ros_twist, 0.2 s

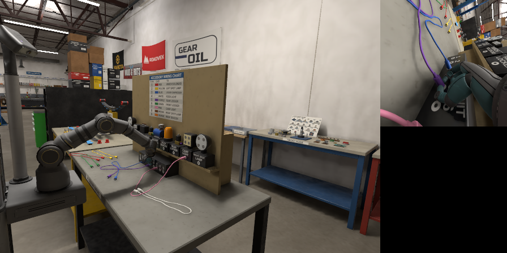R 612 90 910, 39 9 -92, -1 100 9, 4, tips 16 28 91, 15 50 93, 5 38 53. Base. Camera -26 -1085 1383, 63 76 -15, 77 -64 4

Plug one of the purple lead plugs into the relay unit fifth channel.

twist: {linear: {x: 0.000, y: 0.000, z: 0.000}, angular: {x: 0.00, y: 0.00, z: 0.00}}
gripper: {position: 0.005}
thumb: {thumb_x: -0.001, thumb_y: -0.015, thumb_z: 0.005}
index: {index_x: -0.003, index_y: 0.017, index_z: 0.008}
middle: {middle_x: 0.000, middle_y: 0.000, middle_z: 0.000}
cmd_vel: {linear: {x: 0.000, y: 0.000}, angular: {z: 0.00}}
